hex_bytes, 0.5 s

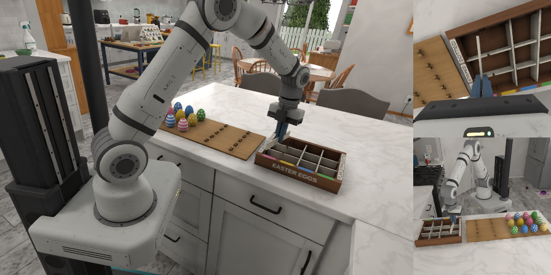R 288 395 737, -4 100 -6, 73 -1 -69, 3. Base. Camera 475, 3 48 87, 100 -6 0

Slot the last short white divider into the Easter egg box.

8B092A7FC7F17E55D1FF3800800800
